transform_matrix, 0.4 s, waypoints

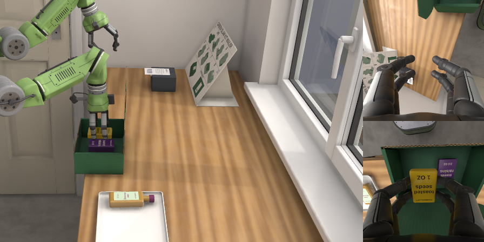R 482 30 117, 5 -1 -100, 10 100 0, 46, tips 18 -30 147, 18 32 146, -18 32 146, -18 -31 146. L 526 352 293, 40 -1 -92, -92 -1 -40, 35, tips 18 25 146, 18 -25 147, -18 -26 146, -18 26 147. Base. Camera 424 -1465 954, 19 86 -47, 98 -18 7
right matrix: -0.994 0.100 0.053 0.482 0.099 0.995 -0.009 0.030 -0.054 -0.003 -0.999 0.117; gripper: 0.046; thumb: 0.018 -0.030 0.147; index: 0.018 0.032 0.146; middle: -0.018 0.032 0.146; ring: -0.018 -0.031 0.146
left matrix: 0.003 -0.915 0.403 0.526 -1.000 -0.006 -0.006 0.352 0.008 -0.403 -0.915 0.293; gripper: 0.035; thumb: 0.018 0.025 0.146; index: 0.018 -0.025 0.147; middle: -0.018 -0.026 0.146; ring: -0.018 0.026 0.147
base: 0.000 0.000 0.000

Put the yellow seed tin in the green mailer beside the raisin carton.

right matrix: -0.994 0.099 0.053 0.483 0.099 0.995 -0.009 0.029 -0.054 -0.004 -0.999 0.084; gripper: 0.032; thumb: 0.018 -0.017 0.143; index: 0.018 0.012 0.141; middle: -0.018 0.010 0.141; ring: -0.018 -0.011 0.141
left matrix: 0.003 -0.915 0.403 0.526 -1.000 -0.006 -0.005 0.352 0.007 -0.403 -0.915 0.293; gripper: 0.034; ring: -0.018 0.026 0.146
